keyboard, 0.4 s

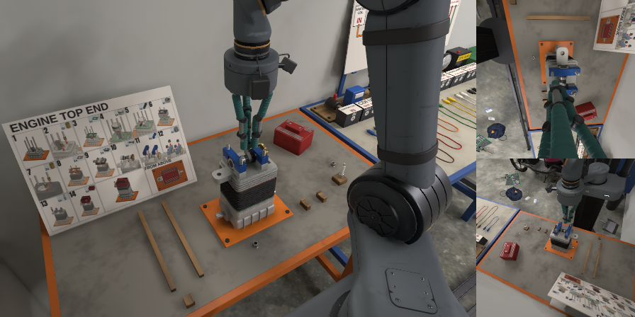R 31 410 544, 1 100 1, -95 1 30, 11. Base. Camera 684, 1 65 76, 100 -2 0

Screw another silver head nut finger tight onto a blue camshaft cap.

> a13 f9 s11 q8 x11
